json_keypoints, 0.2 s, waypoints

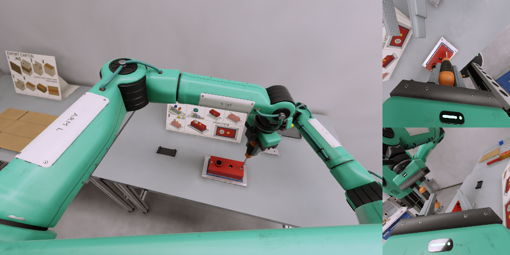R 533 -286 223, -35 94 2, 86 33 -39, 55. L 432 -236 219, 1 0 -100, -98 -22 -1, 29. Base. Head -2 49. Camera 134 -6 684, 66 -3 -75, -4 -100 0
{"right": {"points": [574.6, -398.2, 220.9, 500.5, -297.9, 237.7, 565.7, -273.3, 208.6]}, "left": {"points": [430.6, -235.7, 338.9, 407.9, -241.4, 218.7, 455.5, -230.6, 219.1]}, "base": [0.0, 0.0, 0.000], "head": [-0.040, 0.849]}

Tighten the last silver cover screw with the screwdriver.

{"right": {"points": [574.6, -398.2, 220.8, 500.6, -297.9, 237.7, 565.7, -273.3, 208.5]}, "left": {"points": [431.5, -234.5, 336.9, 422.4, -232.7, 216.9, 441.8, -237.6, 217.0]}, "base": [0.0, 0.1, 0.000], "head": [-0.041, 0.849]}
